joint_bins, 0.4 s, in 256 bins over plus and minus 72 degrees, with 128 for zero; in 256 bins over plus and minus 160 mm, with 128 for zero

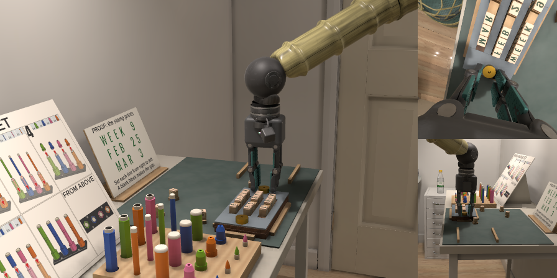R joints 110 20 60 107 -76 -64 -54, 664 53 829, 0 0 -100, 74 68 0, 29. Torso joints 560. Camera -220 688 1236, 84 -47 -27, -49 -87 -3

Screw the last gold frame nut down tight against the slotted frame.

123 128 134 126 125 122 50 66 127
